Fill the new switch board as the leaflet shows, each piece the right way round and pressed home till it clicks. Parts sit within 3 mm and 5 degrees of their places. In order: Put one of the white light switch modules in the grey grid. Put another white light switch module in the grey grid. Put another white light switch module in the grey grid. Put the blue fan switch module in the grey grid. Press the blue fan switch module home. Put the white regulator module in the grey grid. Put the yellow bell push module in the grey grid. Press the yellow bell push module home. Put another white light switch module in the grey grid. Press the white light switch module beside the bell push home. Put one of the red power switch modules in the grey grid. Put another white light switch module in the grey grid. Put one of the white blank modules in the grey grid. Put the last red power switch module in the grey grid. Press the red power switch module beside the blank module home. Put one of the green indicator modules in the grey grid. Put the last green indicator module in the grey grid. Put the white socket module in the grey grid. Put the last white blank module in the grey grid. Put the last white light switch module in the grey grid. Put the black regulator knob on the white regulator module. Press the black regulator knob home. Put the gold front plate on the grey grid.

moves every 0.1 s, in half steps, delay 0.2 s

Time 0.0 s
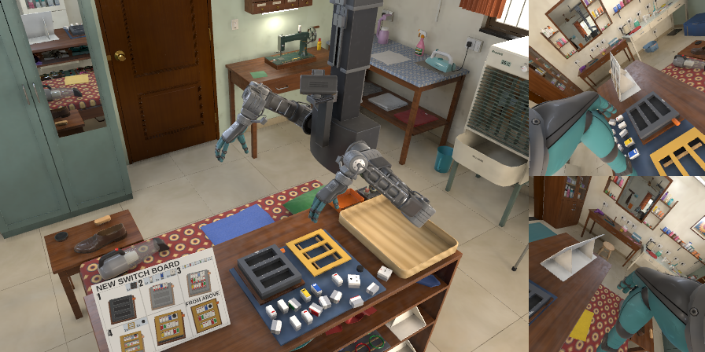C536 R466739615500600499413499451096t515488623i521606624m504606625r487607622e489719715 L553764554500600500587499550096t515512623i521394624m504394625r487393622e646771564

hold
R500498500 L500498500
R500490500e500490500 L500490500e500490500
R500480500e500480500 L500480500e500480500
R500470500e500470500 L500470500e500472500
R500464500e500464500 L500464500e500464500
R500454500e502458499 L500454500e500454500
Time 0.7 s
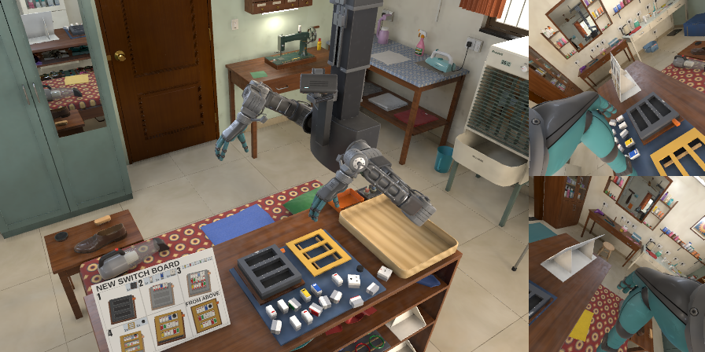C536 R466736615500600499413499451096t515488623i521606624m504606625r487607622e489715715 L554761554500600500587499550096t515512623i521394624m504394625r487393622e646767564

R500450500e504456498 L500450500e500448500
R500452500e504456498 L500452500e502450499
R500456500e502458499 L500458500e500456500
R500462500e498460501 L500462500e500464500
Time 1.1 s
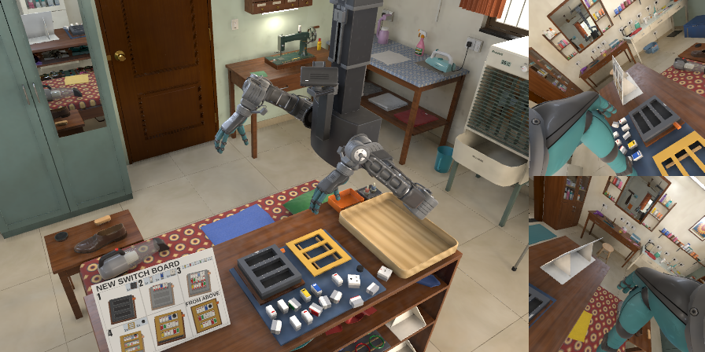C536 R466728615500600499413499451096t515488623i521606624m504606625r487607622e489708715 L554752554500600500587499550096t515512623i521394624m504394625r487393622e646759564

R500462500e498460501 L500462500e500462500
R500458500e500460500 L500458500e500458500
R500458500e500460500 L500460500e500458500
R500458500e500458500 L500458500e500458500
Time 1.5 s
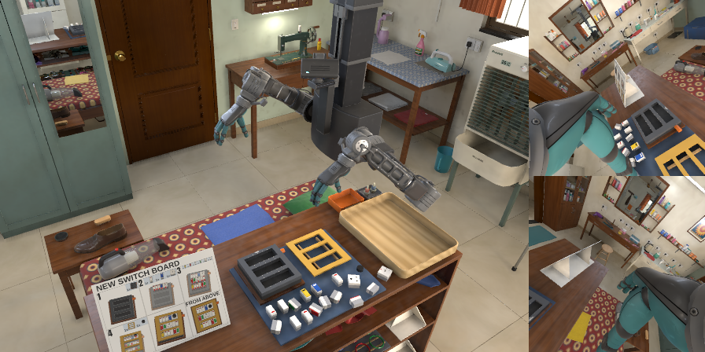C536 R466719615500600499413499451096t515488623i521606624m504606625r487607622e489700715 L554743554500600500587500550096t515512623i521394624m504394625r487393622e646750564

R500460500e500458500 L500460500e500460500
R500460500e500460500 L500460500e500462500
R500462500e500462500 L500462500e500462500
R500462500e500462500 L500462500e500462500
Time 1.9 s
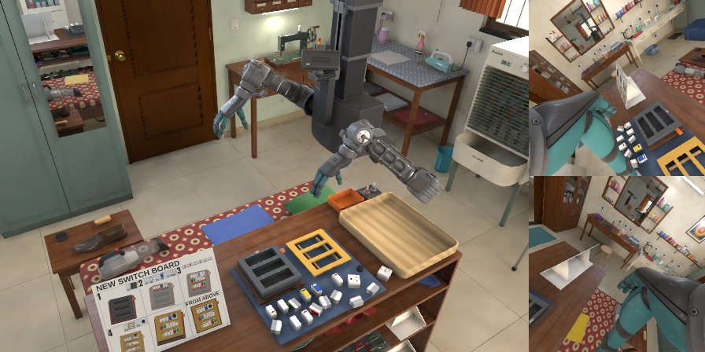C536 R466710615500600499413499451096t515488623i521606624m504606625r487607622e489691715 L554734554500600500587499550096t515512623i521394624m504394625r487393622e646741564

R500462500e500462500 L500462500e500462500
R500462500e500462500 L500462500e500462500
R500464500e500462500 L500464500e500464500
R500464500e498462501 L500464500e500464500
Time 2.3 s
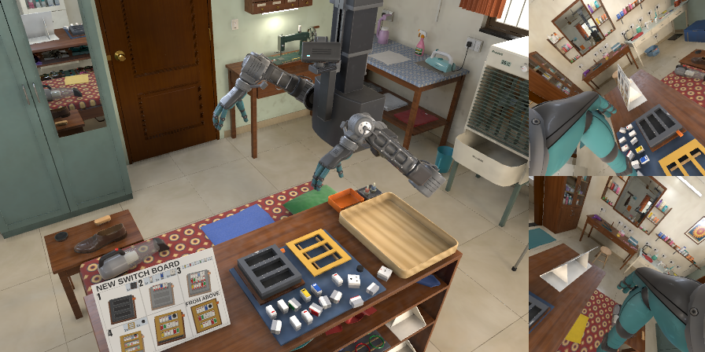C536 R466701615500600499413499451096t515488623i521606624m504606625r487607622e490681715 L553725554500600500587499550096t515512623i521394624m504394625r487393622e646731564

R500458500e500460500 L500458500e500458500
R500460500e500460500 L500460500e500460500
R500460500e500460500 L500460500e500460500
R500460500e500460500 L500460500e500460500
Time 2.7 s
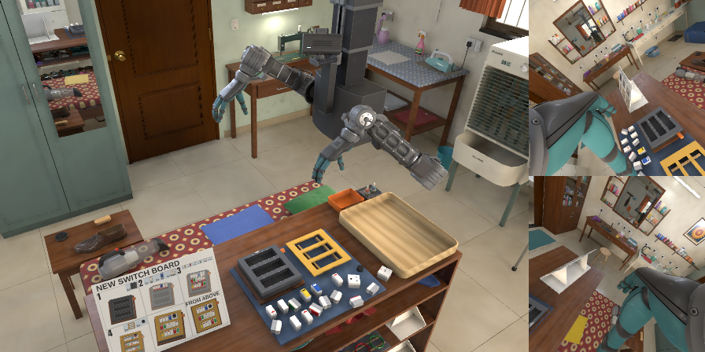C536 R466694615500600499413499451096t515488623i521606624m504606625r487607622e489674715 L554718555501600500587499550096t515512623i521394624m504394625r487393622e646725564

R500460500e500460500 L500458500e500460500
R500462500e500460500 L500462500e500462500
R500462500e498460501 L500464500e500464500
R500464500e496460502 L500466500e498466501
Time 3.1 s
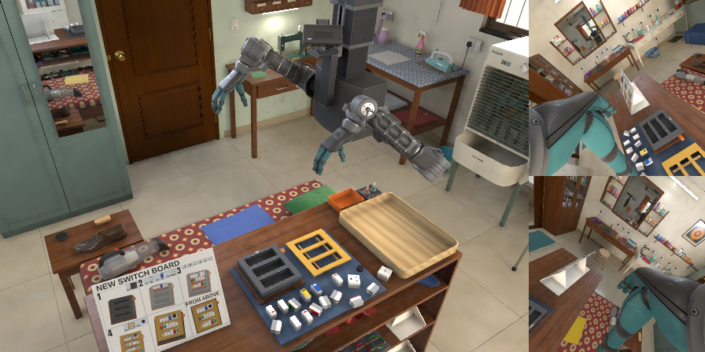C536 R466684615500600499413499451096t515488623i521606624m504606625r487607622e489664715 L554708554500600500587500550096t515512623i521394624m504394625r487393622e646714564

R500472500e495464503 L500470500e498472501
R500480500e496474502 L500480500
L500490500
hold
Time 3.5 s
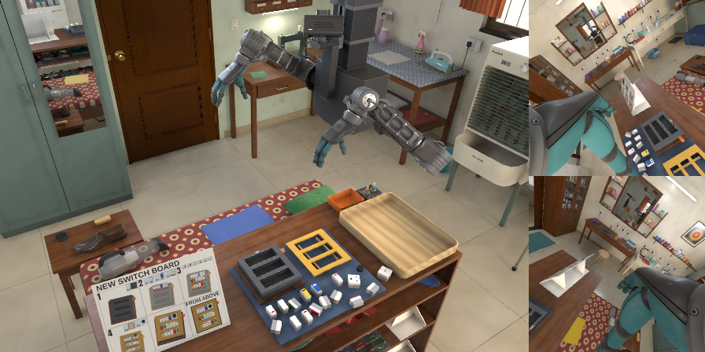C536 R466677615500600499413499451096t515488623i521606624m504606625r487607622e489656715 L554702554500600500587499550096t515512623i521394624m504394625r487393622e646709564

hold
hold
R500498500
hold
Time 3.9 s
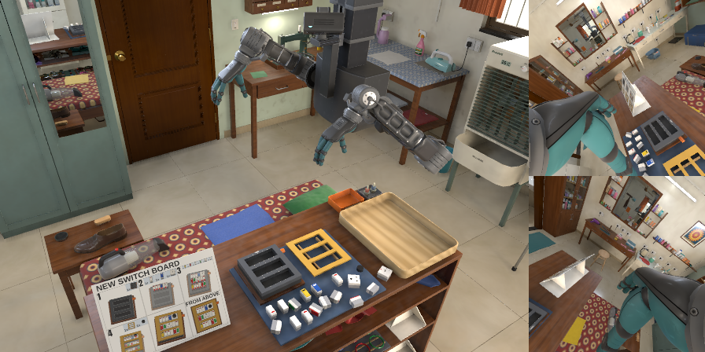C536 R466677615500600499413499451096t515488623i521606624m504606625r487607622e489656715 L554701554501600500587499550096t515512623i521394624m504394625r487393622e646708564

B500502496
B500508486
B500515473
B499522461
B499528450
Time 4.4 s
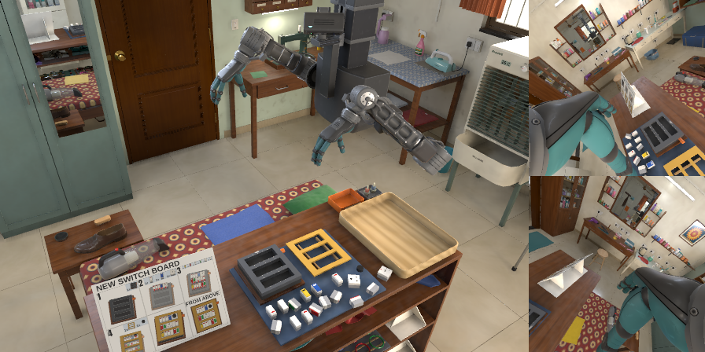C536 R465677617500600499412499453096t515488623i521606624m504606625r487607622e490656715 L551701554500600500588499548096t515512623i521394624m504394625r487393622e644708562

B498534440
B495539432
B493542426
B491544423
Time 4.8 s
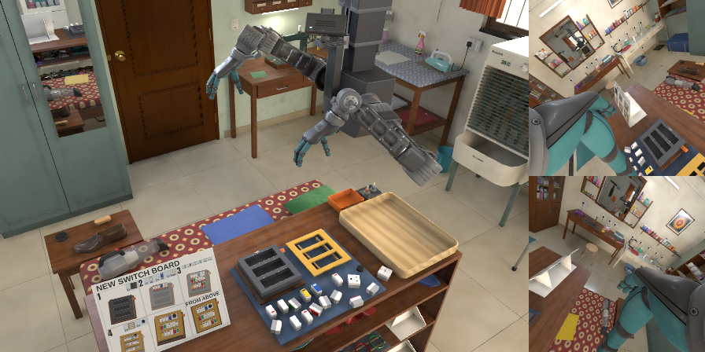C536 R460676626499600499405499467096t515488623i521606624m504606625r487607622e499656720 L535701551501600500594499534096t515512623i521394624m504394625r487393622e631708546

B488544422
B485542423
B484539426
B484536431
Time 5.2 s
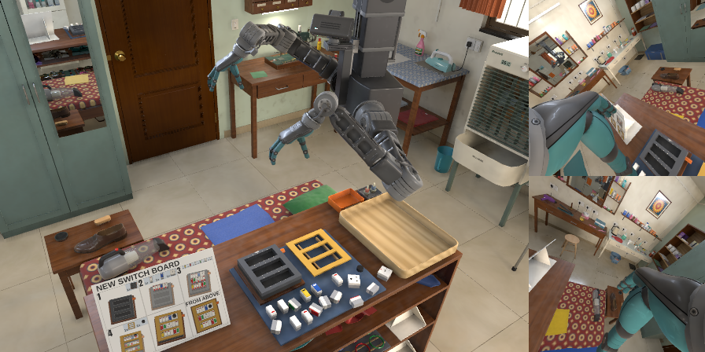C536 R461677644499600499400499492096t515488623i521606624m504606625r487607622e524656725 L515701552501600500600499509096t515512623i521394624m504394625r487393622e603708522

B484531439
B484524448
B487518459
B491513471
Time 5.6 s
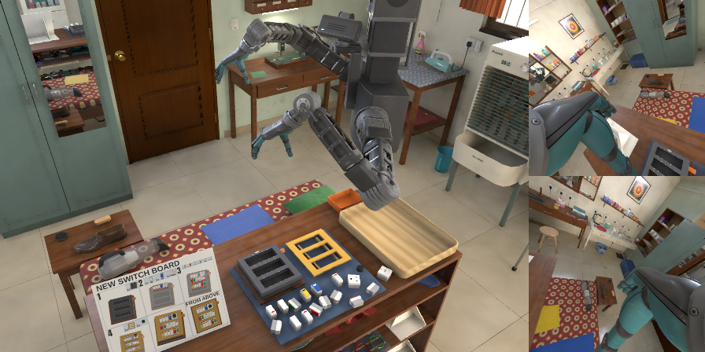C536 R467677657499600499400499509096t515488623i521606624m504606625r487607622e540656726 L504701557501600500600499492096t515512623i521394624m504394625r487393622e587708513

B496506484
hold
hold
hold
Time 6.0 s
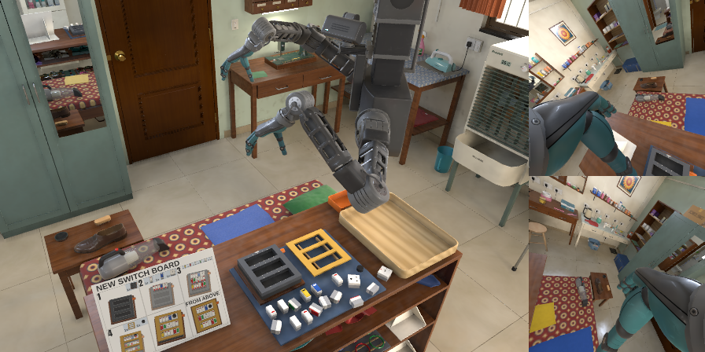C536 R470677663499600500401499517096t515488623i521606624m504606625r487607622e551656726 L500701561501600500599499484096t515512623i521394624m504394625r487393622e578708510

hold
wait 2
Li499500500m500505500r500501500
Li497500500m500529496r500518501
Li496500500m501553477r501547490
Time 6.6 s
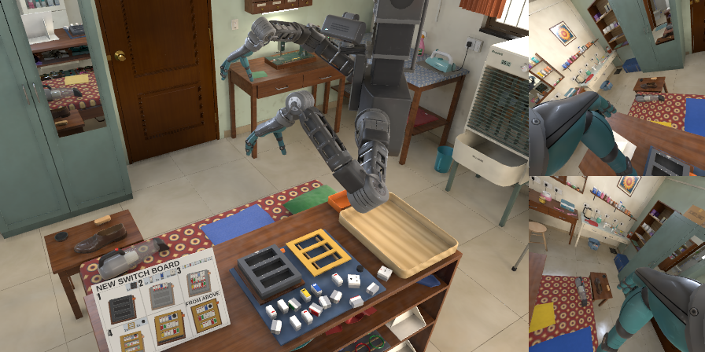C536 R470676663499600500401499516096t515488623i521606624m504606625r487607622e550656727 L500701561500600500599499485096t515512623i521394624m504394625r487393622e578708510

Li495500500m502551460r502562461
Lm502530456r502543450
Lr502516458
Lm500501490
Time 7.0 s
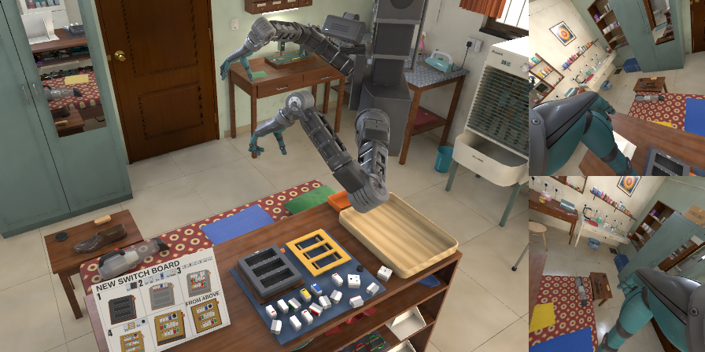C536 R470676663499600500401499516096t515488623i521606624m504606625r487607622e550656726 L500701561501600500599499485074t515512623i516395624m505452593r489454596e578708510

Lm500500497
hold
hold
L493506477501498502500t500491502i500515502
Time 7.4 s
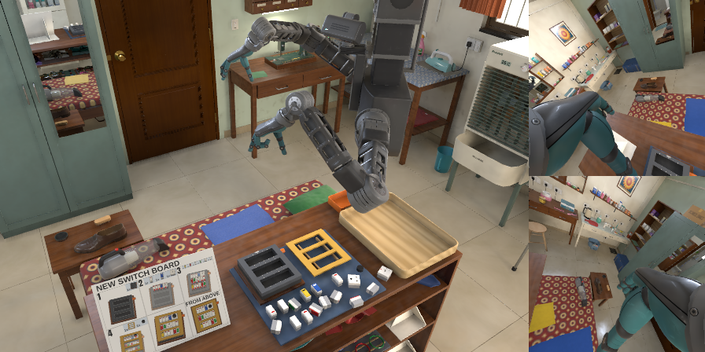C536 R470676663499600500401499516096t515488623i521606624m504606625r487607622e550656726 L500701561501600500599499485072t515512623i515395624m506456575r490460566e578708510

L483514450501496502500t500488502i500517502
L475534423502494504500t500487501i500515501
L469552406501492506500t500490500i500509500
L468568400500488509500t500491500i500503500
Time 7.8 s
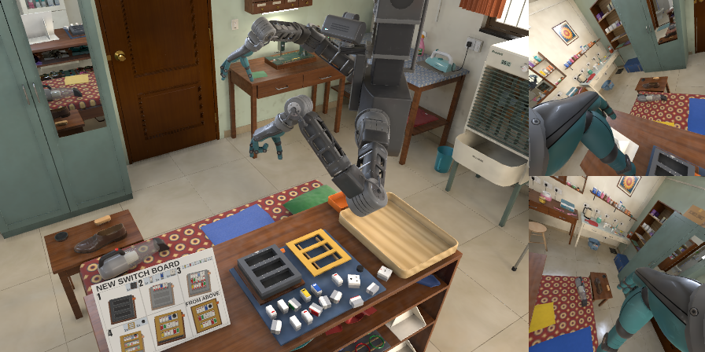C536 R470676663499600500401499516096t515488623i521606624m504606625r487607622e550656726 L497703554499600500599501486055t515502625i515410626m506456575r490460566e578713511

L468574400500486509500t500501500e524580522
L468580400500486509500t500496500i500506500m500500499r500500499e528570522
L469584402498486510500t500498500i500502500m500501500e529562524
L470586404497484512500t500498500
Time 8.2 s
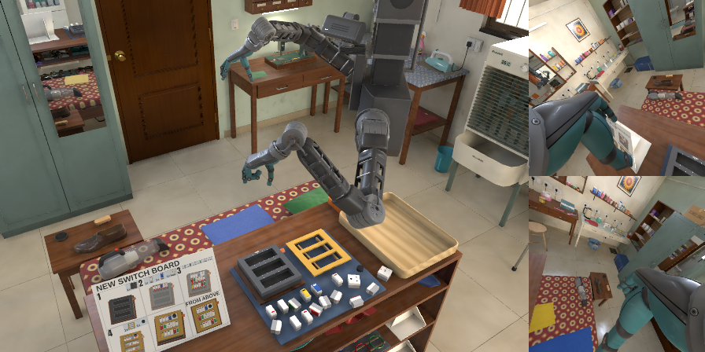C536 R470677663499600500401499516096t515488623i521606624m504606625r487607622e550656726 L490719531492600501600508496044t515495625i515416626m506456574r490460566e582734517

L472588407497484512500t500498500
L472592409499484512500r500500501
L472594412499484512500
L471596414497484512500i500503500
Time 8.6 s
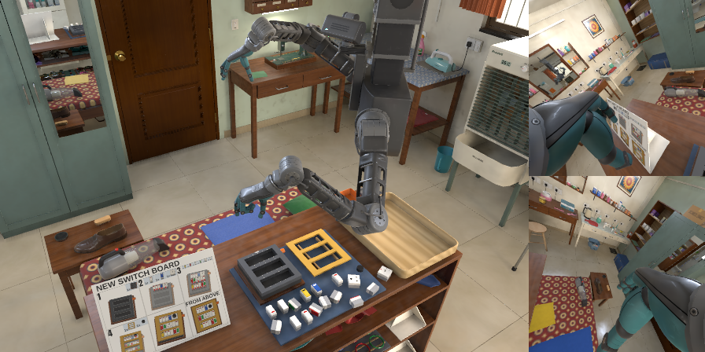C536 R470676663499600500401499516096t515488623i521606624m504606625r487607622e550656727 L484735513485599500599515505040t515492625i515417626m506457575r490460565e586743521

L472598418497484512500t500491499i501511499m500500498r500500498
L473600420497484512500t500498500i500503500m500499500r500500499
L474602422497484512500t500501500i500495500
L476604425494484512500t500504500r500500501
